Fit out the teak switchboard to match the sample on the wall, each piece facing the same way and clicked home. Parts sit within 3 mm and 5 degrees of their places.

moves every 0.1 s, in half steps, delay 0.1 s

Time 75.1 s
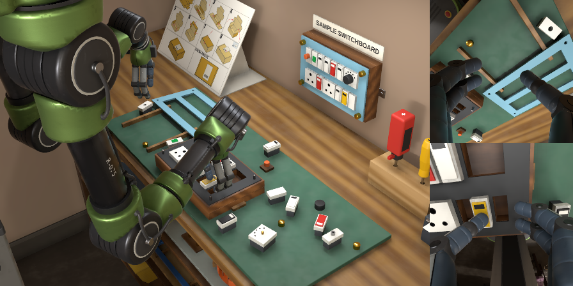C535 R488725530499600501553502415034t500473647i512524647m488524646e449681444 L440707615500600499516501599044t500530645i512470646m488470646e388682534

R543420437498528499500t500500499 L476514574502406501500t500496500i500505500m500505500
R564400405498542499500t500503498 L472540586502392501500t500495500i500504500m500504500
R583406382498552499500 L471572587502388501500t500483495i500513497m500513497
R591432368498556499500 L471600587502390501500t500496499i500503499m500503499
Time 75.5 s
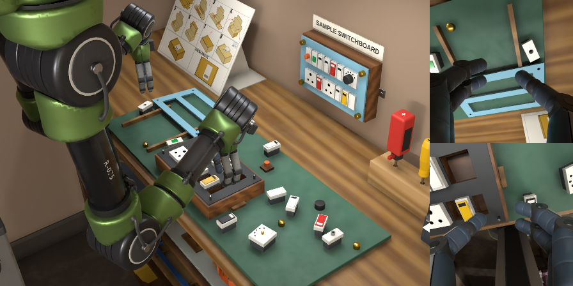C535 R495713520500600501539501408034t500473646i512524647m488524646e448682441 L437711626501600499468501595031t500524645i512475646m488475646e393680541

R595464366500560500500 L476600574503408502500t500505502i500498501m500498501
R596486364498560499500 L481578554503434502500t500510503i500494502m500494502
R596496364498560499500 L490546529503462502500
R594498363498560499500 L494520510
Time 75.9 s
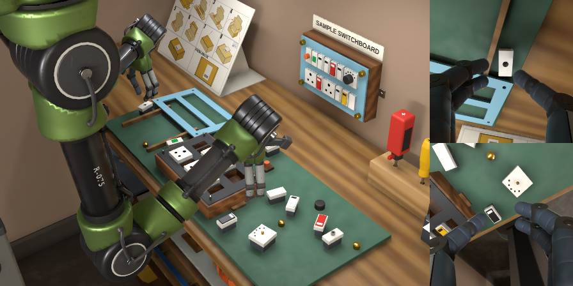C535 R513707496499600501502501400033t500474645i512524647m488524646e445682435 L433727639500600500425500566032t500525645i512476646m488476647e400676554

R594500363498560499500
R596500364498560499500
R587500379497552501500
R569500404498542499500 L498500499
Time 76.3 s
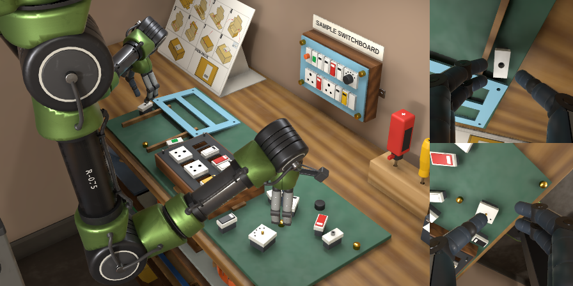C535 R528707474499600501470501405033t500474645i512524647m488524646e445682434 L433728639500600501423500564033t500526645i512475647m488476647e400676554

R546502435498528499500
R524500463
R508500484498506499500
hold
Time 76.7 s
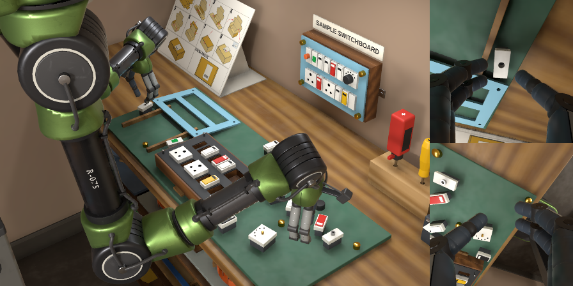C535 R534707466499600501458501409033t500474645i512524647m488524646e447682434 L433728639500600501424499564033t500526645i512475647m488476647e400676554

hold
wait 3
R500500500
hold
hold
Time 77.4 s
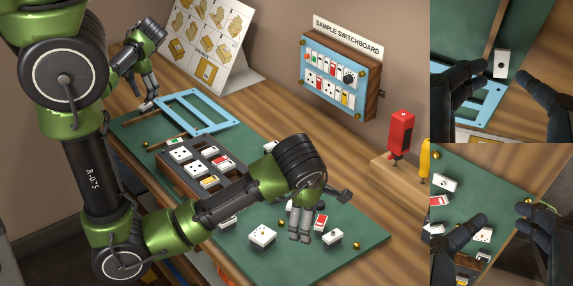C535 R534707466500600500458500409033t500474645i512524647m488524646e447682434 L433728639500600501424500564033t500526645i512475647m488476647e400676554

hold
L500506500
L500516500498500499500
L500532500
L498544499
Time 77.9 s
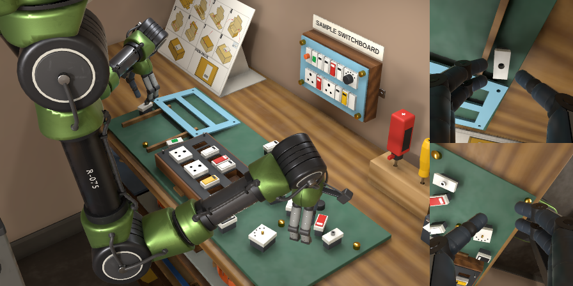C535 R534707466500600500458500409033t500474645i512524647m488524646e447682434 L433730639500600500424500565033t500526645i512475647m488476647e400676554

L498538499
L498526499t500496500i500504500m500504500
Lt500495500i500505500m500505500
L498506499t500495500i500505500m500505500
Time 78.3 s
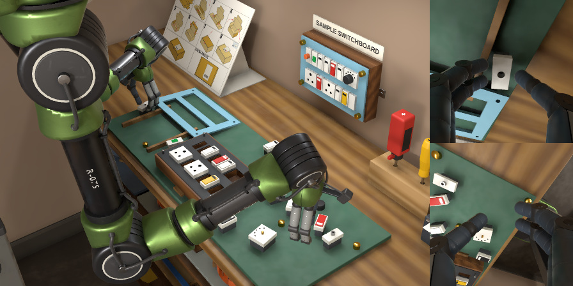C535 R534707466500600500458500409033t500474645i512524647m488524646e447682434 L433735639500600500424500564030t500524645i512477647m488477647e400676555

L499502497t500495500i500505500m500505500
Lt500495500i500505500m500505500
Lt500495500i500505500m500505500
Lt500497499i500502499m500502499
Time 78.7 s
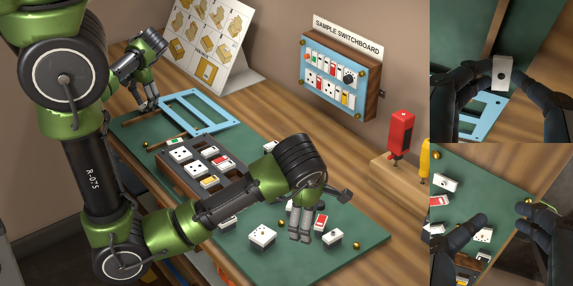C535 R534707466500600500458500409033t500474645i512524647m488524646e447682434 L433736639500600500424500564019t500519646i512482647m488482647e400676555

Lt500491496i500507497m500507497
Lt500484493i500512495m500512495
L498490499t500483492i500514495m500514495
L498474499t500483493m500514495
L503448490i500514495
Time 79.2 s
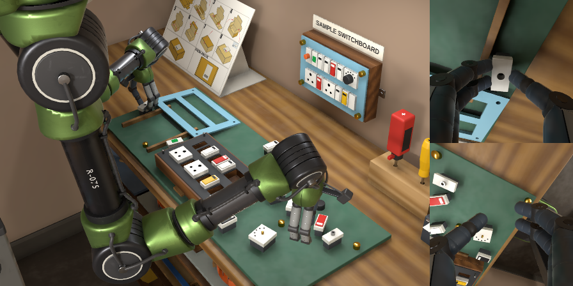C535 R534707466500600500458500409033t500474645i512524647m488524646e447682434 L433736639500600500424500564017t500517644i512483646m488483646e400676555

L513418478501502498500t500484494m500515495
L534414451500506500500
L557434417500512500500
L579464389500516500500
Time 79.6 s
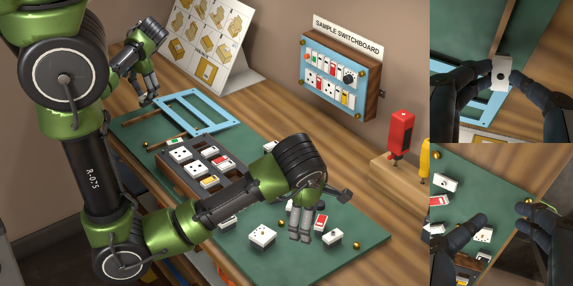C535 R534707466500600500458500409033t500474645i512524647m488524646e447682434 L436724635501600500425500566017t500517645i512483646m488483647e400677551

L588486373500518500500
L594494367500518500500
L595498366498518499500
L595498366498518499500
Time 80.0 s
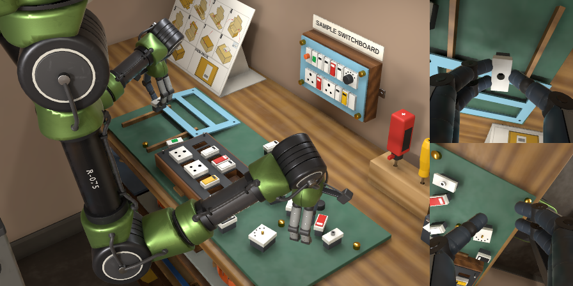C535 R534707466500600500458500409033t500474645i512524647m488524646e447682434 L451721615500600501432499573017t500517645i512483646m488483647e400679542

L593500365498518499500
L594498367498518499500
L593498369498518499500
L582498384498516499500
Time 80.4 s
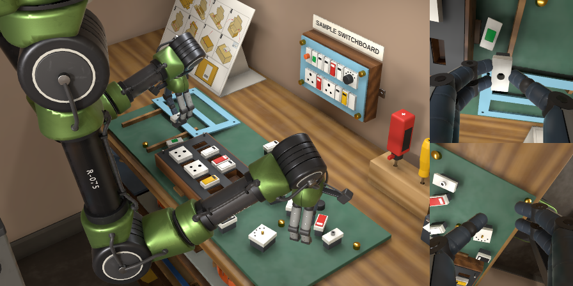C535 R534707466500600500458500409033t500474645i512524647m488524646e447682434 L466721593500600501440500580017t500517645i512483646m488483647e403679536

L563500412498512499500
L539500444498508499500
R497498501 L519500472
hold
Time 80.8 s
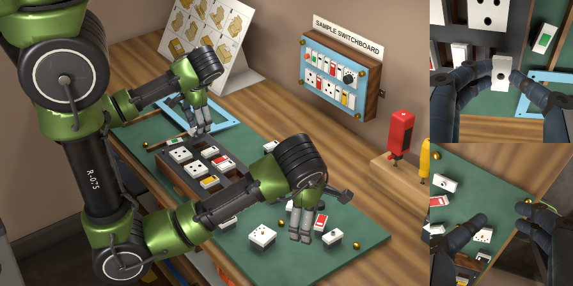C535 R534707466500600500458500409033t500474645i512524647m488524646e447682434 L476721579500600501445500583017t500517645i512483646m488483647e405679535

hold
hold
hold
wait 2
L497498501
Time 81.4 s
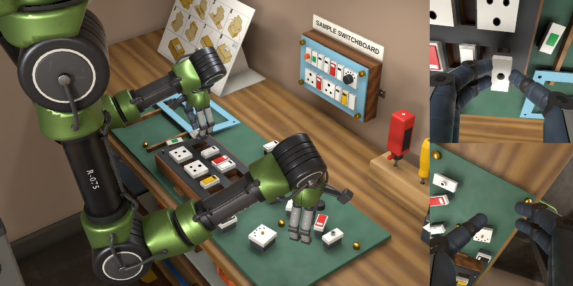C535 R534707466500600500458500409033t500474645i512524647m488524646e447682434 L477721578501600500445500584017t500517645i512483646m488483647e406679534

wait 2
L496502502498502499500
L493506503495502497500
L493512503
L495518501496500495500
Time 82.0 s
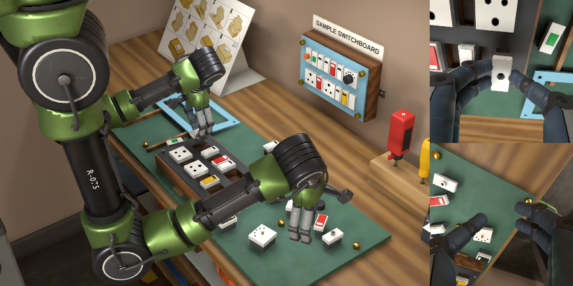C535 R534707466500600500458500409033t500474645i512524647m488524646e447682434 L477722578502600498446503584017t500517645i512483646m488483647e405679535

L497522501
L497522501
L497518501
L498512499
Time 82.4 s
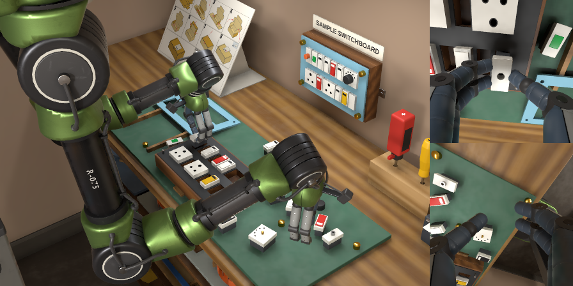C535 R534707466500600500458500409033t500474645i512524647m488524646e447682434 L477725578503600497446504584017t500517645i512483646m488483647e404679534

L498506499
hold
hold
L497500501
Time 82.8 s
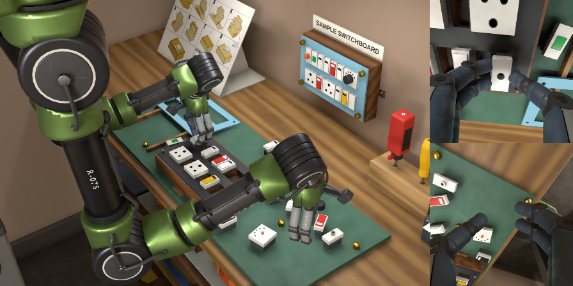C535 R534707466500600500458500409033t500474645i512524647m488524646e447682434 L477726578503600497446504584017t500517645i512483646m488483647e404679534

L497500501500502500500
hold
hold
L497498501500500500500
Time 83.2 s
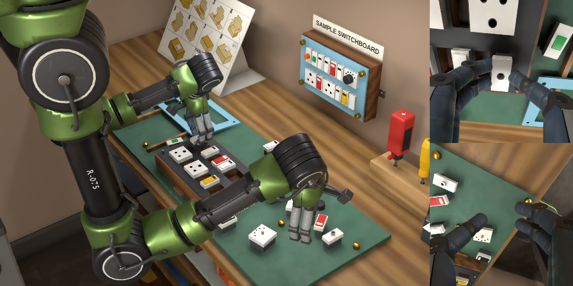C535 R534707466500600500458500409033t500474645i512524647m488524646e447682434 L477726578503600497447504585017t500517645i512483646m488483647e404679534

L497502501t500478489i500521491m500521490
L497506501t500474487i500523490m500524489
L498512499i500524490
L497516501i500524489m500524489
L497518501t500486494i500513495m500513495
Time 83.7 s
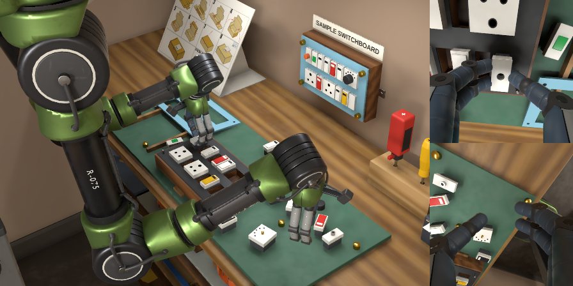C535 R534707466500600501458500409033t500474645i512524647m488524646e447682434 L477727578503600497447504584016t500516644i512483646m488483646e404679534

Lt500501500i500500501m500500501
L497508501t500501500i500498500m500499500
Lt500503500i500497500m500498500
L496494500t500503500i500497499m500497499
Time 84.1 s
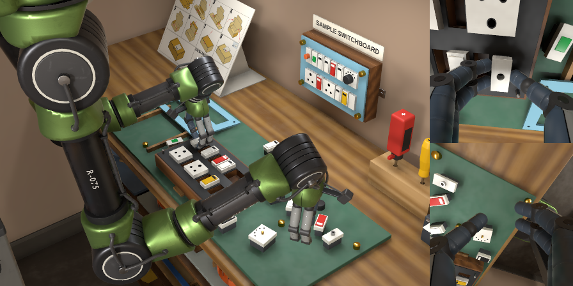C535 R534707466500600500458500409033t500474645i512524647m488524646e447682434 L477729578503600497447504584021t500518644i512480647m488481647e404679534

L497472501t500506501i500495500m500495500
L501460494497500498500m500495500
L508462484490500494500
L513474475485500491500t500502500
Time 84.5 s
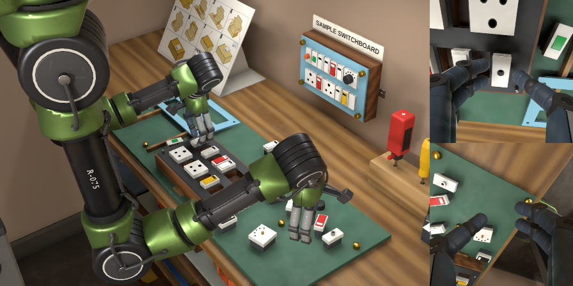C535 R534707466500600500458500409033t500474645i512524647m488524646e447682434 L477725578503600496447505584030t500524645i512476646m488476647e404679534

L516486470480500490500
L515498474484500492500t500501500
L509514482489500496500
L502526492495500497500
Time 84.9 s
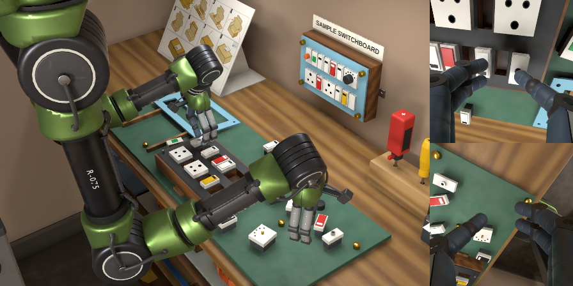C535 R534707466500600500458500409033t500474645i512524647m488524646e447682434 L480723573508599487447516583032t500525645i512476647m488475647e405679535

L498530499
L496530500t500502501
hold
Lt500506503
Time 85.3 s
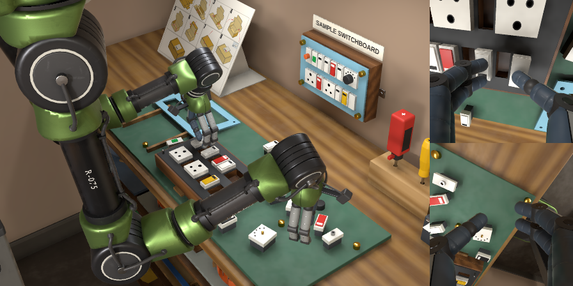C535 R534707466500600501458500409033t500474645i512524647m488524646e447682434 L480725573509599487447516583028t500521643i512476647m488475647e405679535

Lt500507503
Lt500507503
Lt500508503
R501498498 L498514499t500513503i500496500m500496500
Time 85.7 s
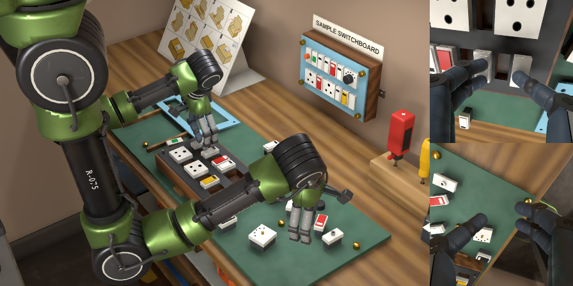C535 R534707466500600501458500409033t500474645i512524647m488524646e448682434 L480726573509599487447516583029t500522644i512476647m488475647e405679535

R507498488500504500500 L498500499t500524503i500488500m500488500
R519498472500510500500 L502484497498502499500t500526502m500489500
R538498441500520500500 L516472482501510498500t500528502
R551498419498526499500 L535468461503520499500t500521500
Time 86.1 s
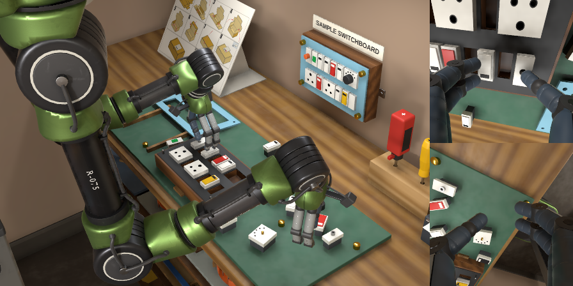C535 R536707463499600501455500411033t500474645i512524647m488524646e448682434 L480725573508599486447516584056t500539646i512466647m488466647e405679535

R546496423498524499500 L567472428507536497500t500500499
R532498442498518499500 L591482403508546498500t500490499
R517498468 L607492389511554497500t500487499
L612498383513558498500t500492500
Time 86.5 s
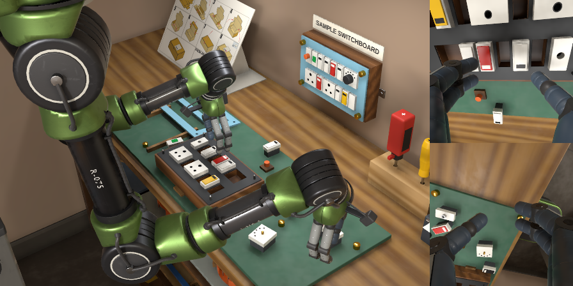C535 R543707452500600500444500417033t500474645i512524647m488524646e453681434 L491721561507599488465513593062t500544646i512464646m488464647e409678533

L612498383512558500500t500496500
L612498383512558500500
L612498383509558501500
L612500383509558501500
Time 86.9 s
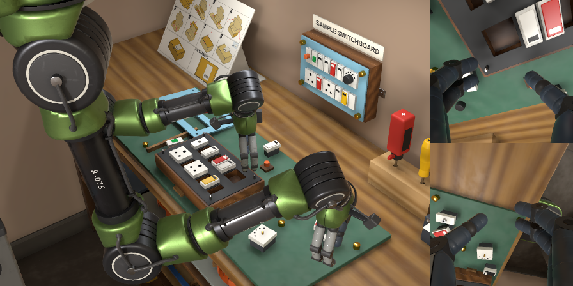C535 R544707451500600500443500417033t500474645i512524647m488524646e453681434 L510721542503600494497506600057t500538645i512464646m488464647e421673528

L610512384509558501500
L603526391509554501500
L577536418506542501500
L551536447504528500500
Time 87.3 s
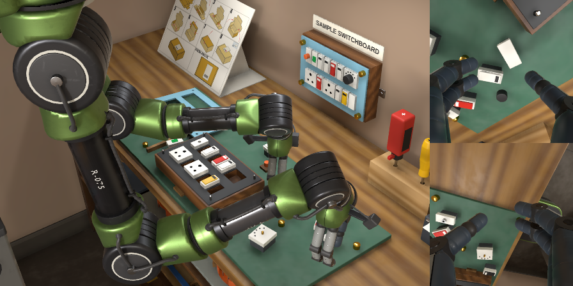C535 R544707451500600500444500417033t500474645i512524647m488524646e453681434 L530725522499600499532501595057t500538645i512464646m488464647e439662518

L523526474
hold
hold
hold
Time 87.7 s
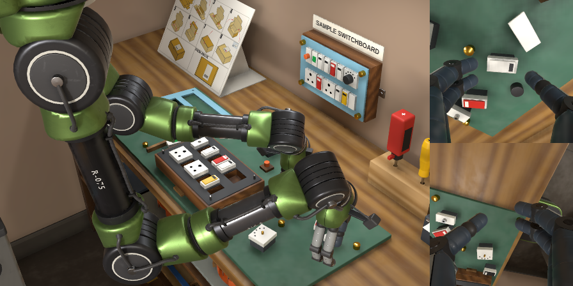C535 R544707451500600500444500417033t500474645i512524647m488524646e453681434 L534728519499600500538500593057t500538645i512464646m488464647e442660516

hold
hold
hold
hold
R496498502
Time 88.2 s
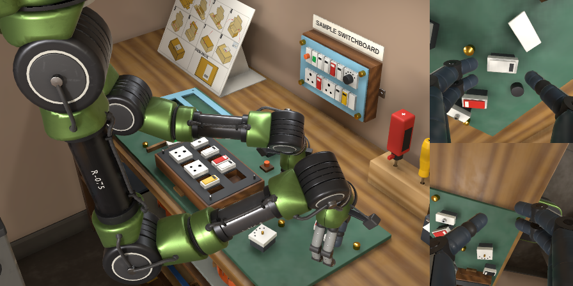C535 R544707451500600500444500417033t500474645i512524647m488524646e453681434 L534728519500600500537500593057t500538645i512464646m488464647e442660516

hold
hold
R496498502
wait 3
L499506502
L498516503498500499500
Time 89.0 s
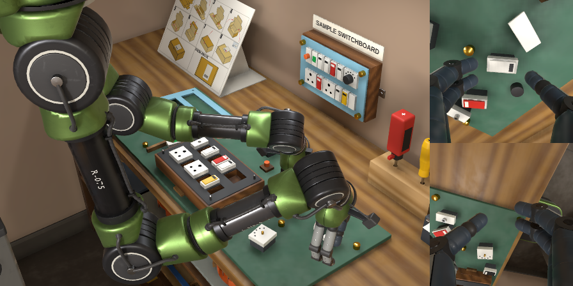C535 R544707451500600500444500417033t500474645i512524647m488524646e453681434 L533728519500600500537500593057t500538645i512464646m488464647e442660516

L500532504
L499540502
L499536502
L499522502t500496500i500504500m500504500
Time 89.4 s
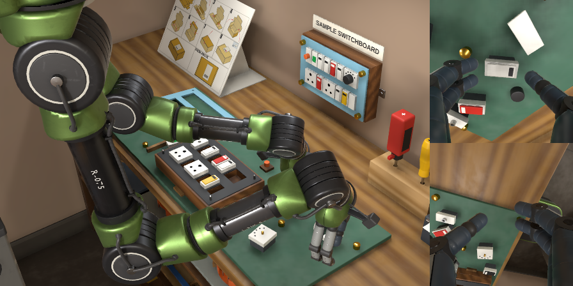C535 R544707451500600500444500417033t500474645i512524647m488524646e453681434 L534733519500600500537501593057t500538645i512464646m488464647e443659516

L497510501t500495500i500505500m500505500
L497504501t500495500i500505500m500505500
Lt500495500i500505500m500505500
Lt500495500i500505500m500505500
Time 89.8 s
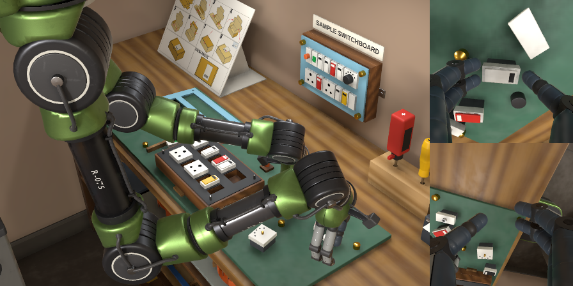C535 R544707451500600500444500417033t500474645i512524647m488524646e453681434 L534736519500600499537501593049t500534645i512468647m488468647e444658516

Lt500495500i500505500m500505500
Lt500498500i500505500m500505500
Lt500496499i500503499m500503499
Lt500488497i500508498m500508498
Lt500481494i500512496m500513496
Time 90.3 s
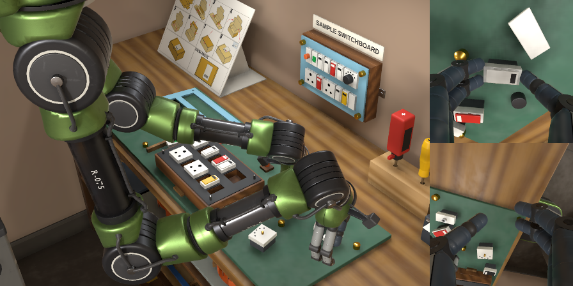C535 R544707451500600500444500417033t500474645i512524647m488524646e453681434 L534736519500600499537501593041t500531646i512472647m488472647e445658516

Lt500481494i500514496m500514496
L496498502t500481494i500515496m500515496
Lt500482495
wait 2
L496482500
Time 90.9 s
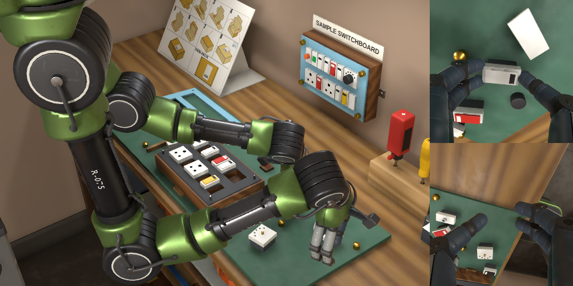C535 R544707451500600500444500417033t500474645i512524647m488524646e453681434 L534736519500600499537501593039t500528645i512472646m488472647e444658516

L495460501
L481426508500506500500
L460404516500512500500
L420410531500524500500
